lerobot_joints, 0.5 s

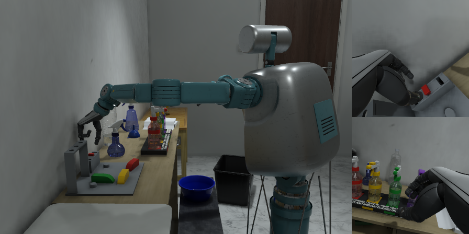R joints 68 32 -41 105 73 -55 27, 578 -28 950, -4 64 -77, 81 47 35, 32, tips 15 24 124, 21 70 125, 4 71 125. L joints 127 76 -119 78 68 -58 53, 576 612 871, 1 0 -100, -74 -68 0, 21, tips 15 -21 124, 15 -72 126, 6 -43 74. Torso joints 171. Base. Camera -521 1212 1225, 69 -69 -21, -71 -71 -2
{"right_j1.pos": 67.8, "right_j2.pos": 32.4, "right_j3.pos": -40.7, "right_j4.pos": 105.0, "right_j5.pos": 72.9, "right_j6.pos": -55.0, "right_j7.pos": 26.6, "right_grip.pos": 33, "right_thumb_x.pos": 15.1, "right_thumb_y.pos": 23.5, "right_thumb_z.pos": 124.2, "right_index_x.pos": 21.4, "right_index_y.pos": 69.8, "right_index_z.pos": 125.4, "right_middle_x.pos": 4.0, "right_middle_y.pos": 70.7, "right_middle_z.pos": 125.5, "left_j1.pos": 127.0, "left_j2.pos": 75.6, "left_j3.pos": -118.9, "left_j4.pos": 77.6, "left_j5.pos": 68.3, "left_j6.pos": -58.1, "left_j7.pos": 52.6, "left_grip.pos": 22, "left_thumb_x.pos": 14.6, "left_thumb_y.pos": -21.2, "left_thumb_z.pos": 124.2, "left_index_x.pos": 15.2, "left_index_y.pos": -71.8, "left_index_z.pos": 125.7, "left_middle_x.pos": 6.5, "left_middle_y.pos": -43.4, "left_middle_z.pos": 74.0, "t1.pos": 171.0, "forward.pos": 0.0, "left.pos": 0.0, "turn_left.pos": 0.0}

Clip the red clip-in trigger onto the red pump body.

{"right_j1.pos": 67.8, "right_j2.pos": 32.4, "right_j3.pos": -40.7, "right_j4.pos": 105.0, "right_j5.pos": 72.9, "right_j6.pos": -55.1, "right_j7.pos": 26.6, "right_grip.pos": 33, "right_thumb_x.pos": 15.0, "right_thumb_y.pos": 23.4, "right_thumb_z.pos": 124.2, "right_index_x.pos": 21.4, "right_index_y.pos": 70.0, "right_index_z.pos": 125.4, "right_middle_x.pos": 4.0, "right_middle_y.pos": 70.7, "right_middle_z.pos": 125.4, "left_j1.pos": 121.7, "left_j2.pos": 74.8, "left_j3.pos": -119.7, "left_j4.pos": 77.3, "left_j5.pos": 66.3, "left_j6.pos": -53.3, "left_j7.pos": 56.4, "left_grip.pos": 22, "left_thumb_x.pos": 14.8, "left_thumb_y.pos": -21.1, "left_thumb_z.pos": 124.3, "left_index_x.pos": 15.2, "left_index_y.pos": -71.9, "left_index_z.pos": 125.7, "left_middle_x.pos": 6.4, "left_middle_y.pos": -43.3, "left_middle_z.pos": 74.1, "t1.pos": 170.9, "forward.pos": 0.0, "left.pos": 0.0, "turn_left.pos": 0.0}
